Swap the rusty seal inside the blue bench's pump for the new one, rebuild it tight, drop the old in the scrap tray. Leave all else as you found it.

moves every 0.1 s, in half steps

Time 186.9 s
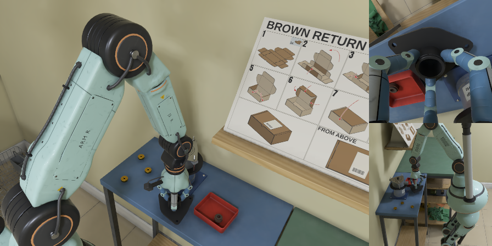C536 R496690407500600500500500600036t500474646i522513646m477513646e468550383

R498396499t500517493i479487489m520488490
R500384500t500519492i476485487m523486488
R502382511t500521490i474484485m525485486
R506386526499498502500
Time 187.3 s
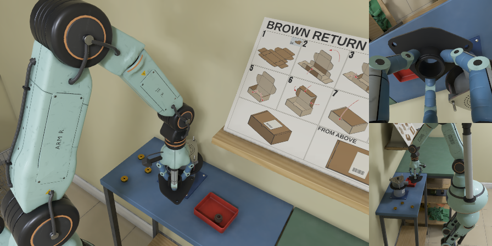C536 R496668408501600500500500600036t500474646i522513646m477513646e453539370

R511404555499484502500
R517428585499468502500
R521454607499460502500
R522476613500460500500
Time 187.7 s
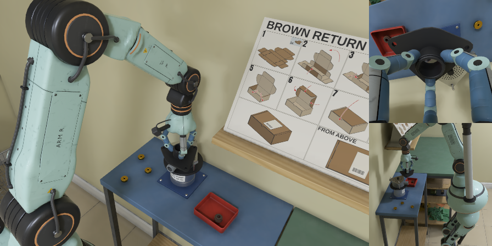C536 R500651428500600499477501597036t500474646i521513646m477513646e451539371

R520488604502464501500
R516494583502472501500
R511506555503480500500
R506518532501488498500
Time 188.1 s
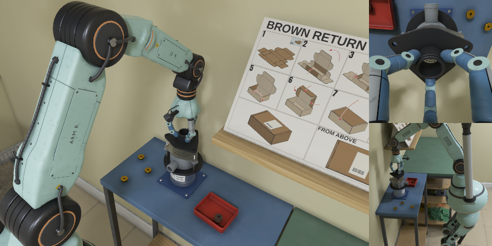C536 R503651444500600500458500591036t500474646i521513646m477513646e457545382

R502524514
R500522503
hold
R500502500
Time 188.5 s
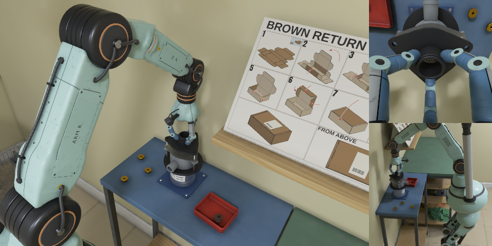C536 R504655444500600500458501591036t500474646i521513646m477513646e458547385

R500500500
Ri475483485m526486485
hold
R498500499502494501500
R498502499502488501500
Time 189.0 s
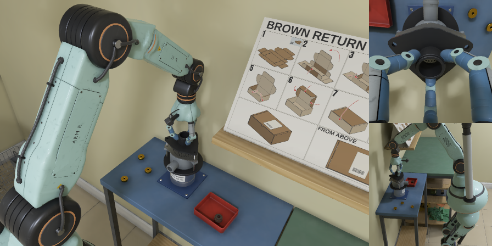C536 R503655444500600500456500590036t500474646i522513646m477513646e458547385

R501506498
R501510498
R500512500
R500512500
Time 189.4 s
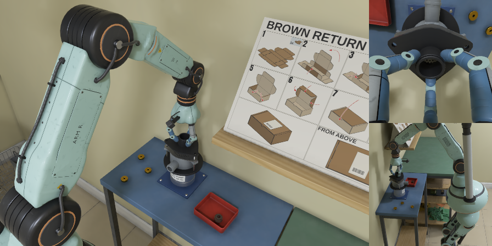C536 R504657444500600500453500588036t500475646i522513646m477514646e459547385

R498512499
R498514499
R500514500
R502512501
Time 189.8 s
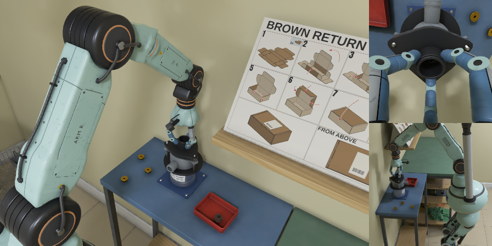C536 R503659444500600500453500588036t500475645i522513646m477514646e459548386

R500510500t500520491m525484485
R500510500
R500508500
hold
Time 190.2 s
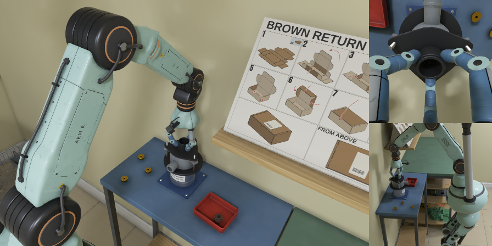C536 R503662444500600500453500588036t500475646i522513646m477513646e460549387

hold
Rt500512496i485490493m515491493
Rt500501500i498499500m502499500
R500500500t500498500i502501500m499501500
Rt500496500i503502500m497502500
Rt500492500i508504500m494504500
Rt500491500i509504500m492505500
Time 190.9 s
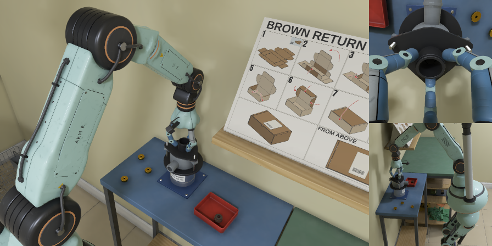C536 R503662444500600500453500588045t500469646i525515647m474515646e460548387

Rt500495500i506503500m495503500
Rm498501500
hold
hold
R500492500
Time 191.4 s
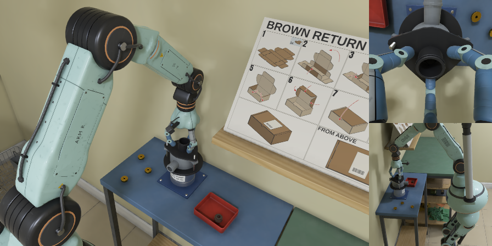C536 R503662444500600500453500588056t500464646i531518647m469518646e460548387

R500480500
R496466499
R487448498
R471450496
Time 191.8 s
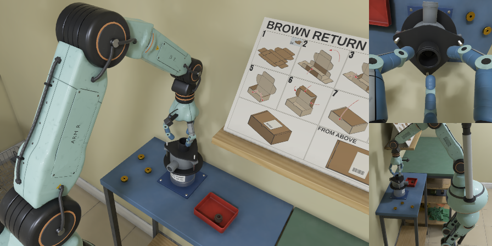C536 R501653444500600501453499588056t500464646i531518647m469518646e457546384

R446472495
R422500495500502500500
R403524491499504502500
R391538490499504502500
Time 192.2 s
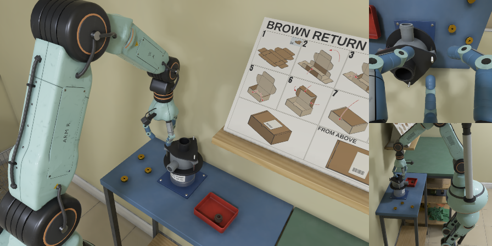C536 R483654443500600500455500589056t500464646i531518647m469518646e450541379

R388540490
R388546490500504500500
R393558491
R409572493500502503500
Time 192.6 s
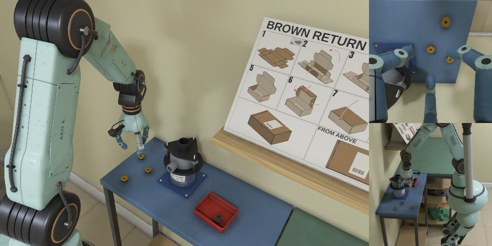C536 R459666441501600500457500590056t500464646i531518647m469518646e443540380

R426590496500502503500
R448596497
R470596498
R487578501
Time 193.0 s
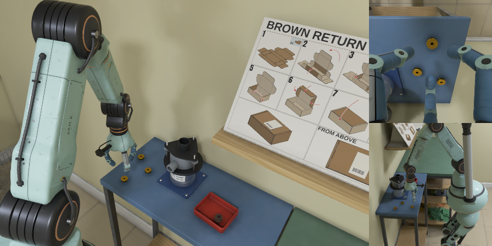C536 R449686440500600500457500590056t500464646i531518647m469518646e443547393

R496552499
R498528499
R501512498
hold
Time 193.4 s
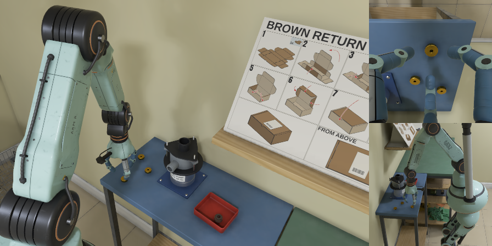C536 R449691440500600500457500590056t500464646i531518647m469518646e444551399

hold
hold
R499508502t500504500i495497500m504498500
R498522503
R499538504t500504500
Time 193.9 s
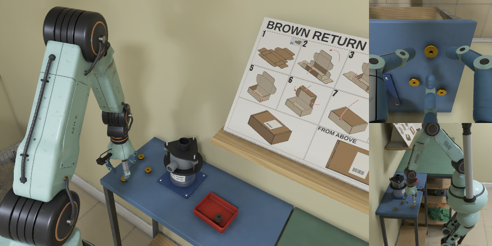C536 R449693440500600500457499591050t500467646i528517647m471517646e444552401

R500548503t500503499i495497498m504498499
R499540502t500513496i484490493m516491494
R500528500t500504499i494497498m505497499
Rt500510497i488493495m512493495
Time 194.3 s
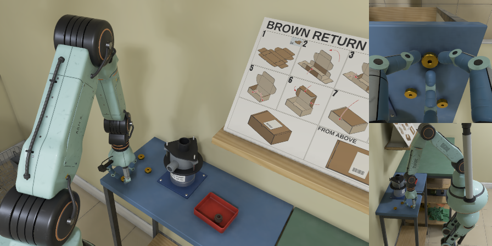C536 R448702440500600500457500590027t500476644i517510643m482511643e445558407

R500504500t500494503i509505504m492504504
hold
Rt500492503i511506504m490505504
Rt500503501i498499501m502499501
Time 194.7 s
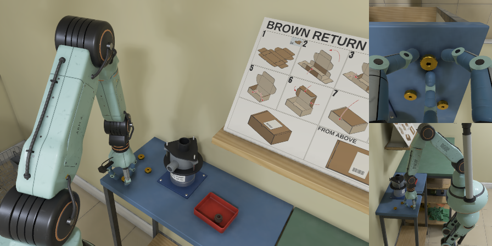C536 R448703440500600500457499591042t500471647i525514646m475514647e445558407

Ri496498500
Rt500506500
Rt500506500i496498500m505497500
R500500500498502499500t500506500i496498500m505497500
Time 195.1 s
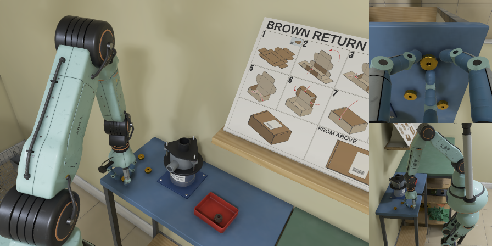C536 R448702440500600500457499590031t500477647i521512646m480512647e445558407

Rt500506500i496498500m505497500
R500500500500500500500t500506499i496497500m505497499
Rt500501499i496498500m500500499
Rt500502499i499499500m502498499
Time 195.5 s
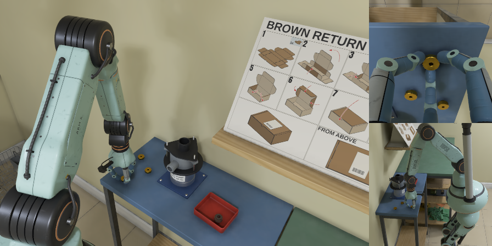C536 R448702440500600500458500591023t500482647i517510647m483510647e445558408

Rt500506498i495497497m507496497
Rt500509496i492495495m511494495
hold
R500498500t500508497
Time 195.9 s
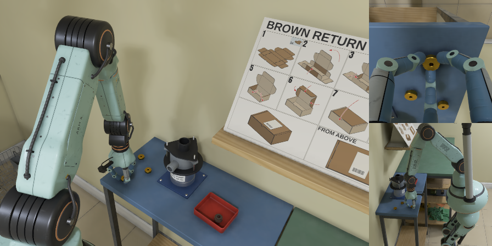C536 R448702440500600500458500591021t500483647i516510646m484510647e445559408

R500488500t500507497
R500472500
R503446500
R507420500
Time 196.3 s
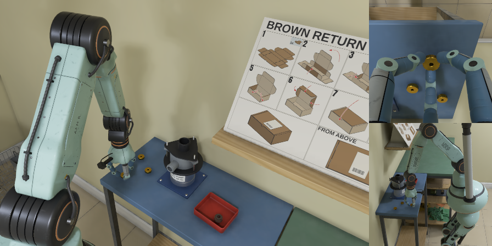C536 R449696441500600500458500591021t500483647i516510646m484510646e444554403

R518400503
R531390508t500509496i490494495m511493494
R551392512500496500500t500510496i489493495m512492494
R569402518500490500500m513492494
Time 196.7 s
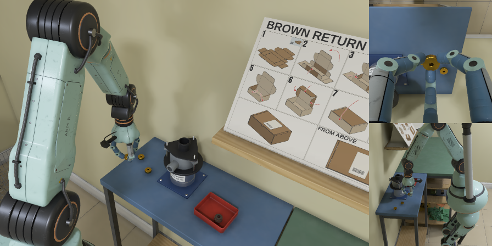C536 R456673442500600501457499590021t500483647i516510646m484510646e443543386

R582418523497486500500i488493494
R594428527497484500500
R603444528500484500500
R610454529501484498500
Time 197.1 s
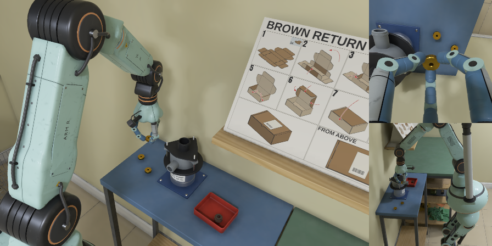C536 R476657448499600500447499585020t500483647i516510646m484509647e448542383

R610460529500484497500
R609462530498486499500
R605464530500486500500
R596468525501488498500
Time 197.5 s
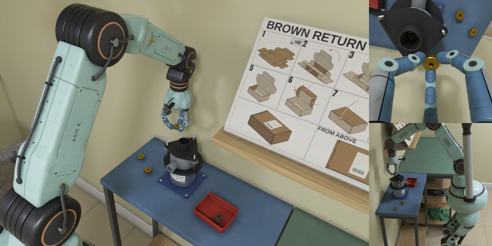C536 R500648454499600500437499578020t500483647i516510646m484509647e457548388

R571490518500490497500
R548516513500494497500
R526540509t500509496i490494495m511493494
R508552503t500507497i492495497m509494496
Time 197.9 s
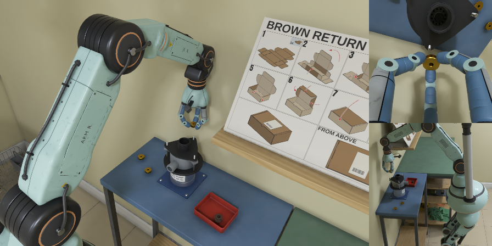C536 R512651457500600500434500575020t500483647i516510646m484509647e464553392

R500546500
R500530500t500508497i491495496m510493495
Rt500507497i492495496m509494495
R500504500
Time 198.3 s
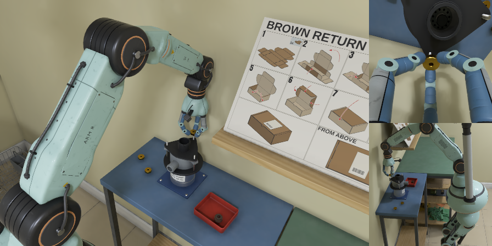C536 R512658457500600500434500575021t500483647i516510646m484509647e465555394

hold
R500500500500498500500
hold
hold
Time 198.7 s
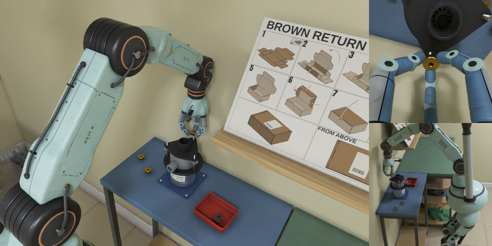C536 R512658457500600500433500574021t500483647i516510646m484509647e465555394

hold
R501500498
R504502498
R504506498
R503510500
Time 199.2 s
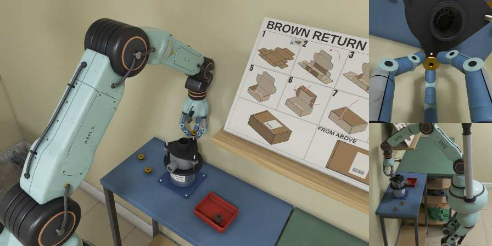C536 R513659456500600500433500574021t500483647i516510646m484509647e465556394

R500510500
R500510500
R500512500
R500514500
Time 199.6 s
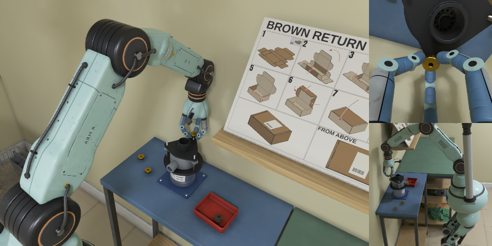C536 R513661456501600500433500574020t500482647i516509646m484509646e466556395

R500498500t500510496i490494495m511494496
Rm511495496
hold
Rm512493494
hold
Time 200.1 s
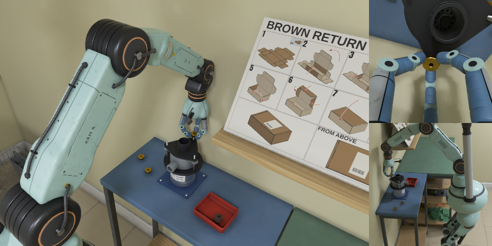C536 R513660456500600500433500574020t500483647i516510646m484510647e466556395

hold
Rt500507497i493495497m509494496
R500502503
R499504504
Ri492495496
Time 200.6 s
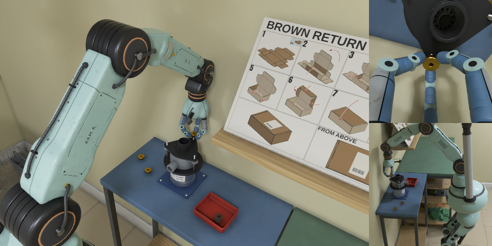C536 R513661457500600500433500574021t500483647i516510646m484510647e466557395

R498500499
R498498496
R501500496
R502500497
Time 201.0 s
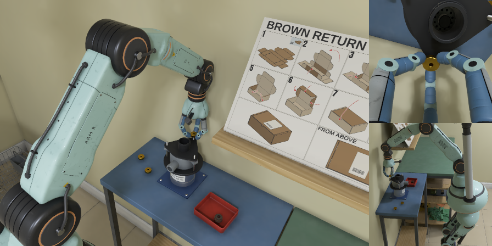C536 R512661456500600500433500574021t500483647i516510646m483509647e466556395

R504500498t500508496i492493495m512494494
R503500500t500509496i491493495m513493494
R502500501t500510495i489492494m514492492
R500500503t500509496m513491493
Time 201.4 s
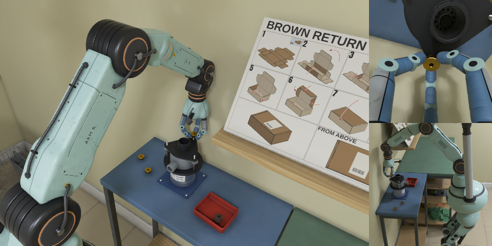C536 R513661457500600500433500574020t500484647i516510646m484510647e466556395

Rt500506497i492494496m509494495
R498502499i492495496
R500504497
R501508498t500507497
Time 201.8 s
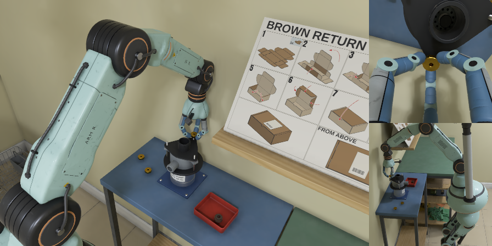C536 R513661457500600500433500574021t500483647i516510646m484510647e466557395

R500510500
R500508500
hold
hold
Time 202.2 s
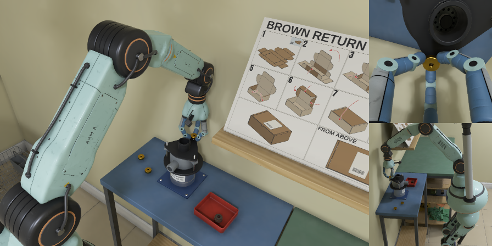C536 R513663457500600500433500574021t500483646i516510646m484510647e466557396

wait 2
Rt500503499i496497498m504497498
Rt500499500i501500500m499500500
Rt500497500i502501500m498501500
R501498498t500495500i504502500m496502500
Rt500488500i510505500m491505500
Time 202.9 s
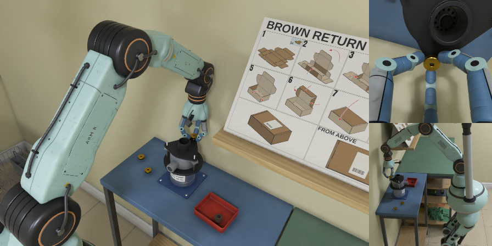C536 R513663457500600500433500574026t500480647i519511646m481511647e466557395

hold
Ri505502501m494503500
Rm498501500
hold
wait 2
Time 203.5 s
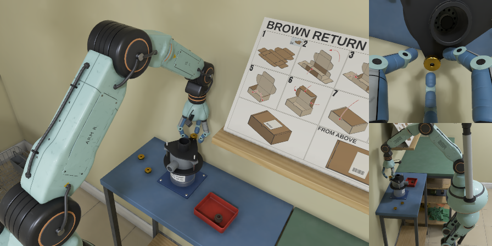C536 R513663456500600500433500574044t500470647i526515647m474516647e466557395

hold
R499498502506492499500
R496496505512480497500
R495498504515474496500
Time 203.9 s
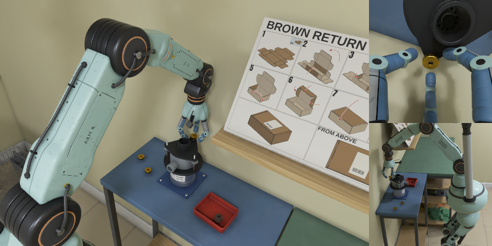C536 R512662457502600506426497567044t500470647i526515647m474516647e466556394

R496498505517474497500
R496498505517474497500
R496498505517472497500
R490498507514480498500
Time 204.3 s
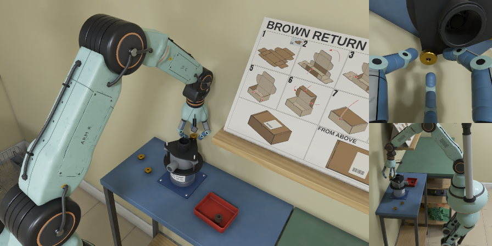C536 R512662459502598518414492551044t500470647i526515647m474516647e464552390

R482500507
R477500498
R472500487
R469500485499500502500t500505499
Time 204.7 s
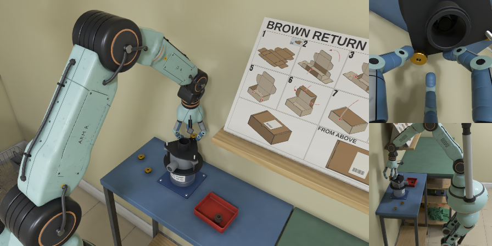C536 R507662457502598520413492549049t500463648i526515647m474516647e462550388

R466502495t500508498
R464502508t500510498
R463500517t500512498
R475500531t500510498
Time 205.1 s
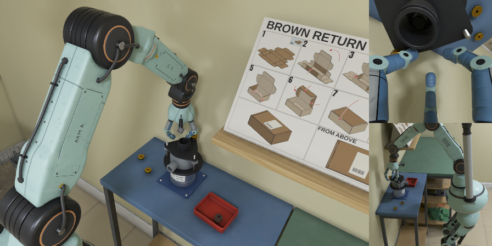C536 R500661459502598519414492550043t500473646i526515647m474516647e459549388

R495502541t500502499
R522502541t500497500
R544500532t500496501
R544500507t500497501
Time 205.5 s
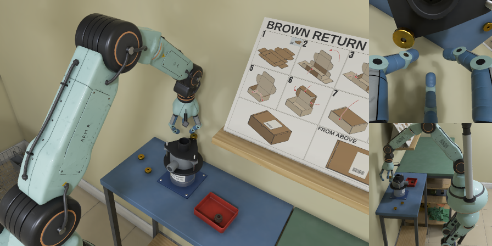C536 R504662467501598519413491549043t500472646i526515647m474516647e462553393

R534500480
R519498467
R506500465
R492502464
